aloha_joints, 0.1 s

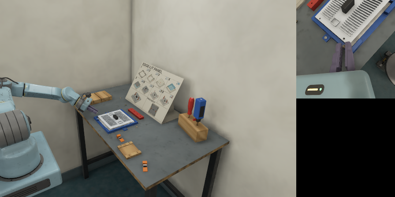R joints -95 88 -72 105 -136 -35 80, 496 287 846, 66 -55 -52, -64 -76 -1, 8. Torso joints 530. Base. Camera 71 -796 1481, 55 72 -43, 81 -59 4
[-1.664, 1.536, -1.265, 1.835, -2.370, -0.615, 1.393, 0.10, 0.530, 0.000, 0.000, 0.000]

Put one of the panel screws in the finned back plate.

[-1.656, 1.531, -1.251, 1.835, -2.389, -0.600, 1.401, 0.00, 0.531, 0.000, 0.000, 0.000]
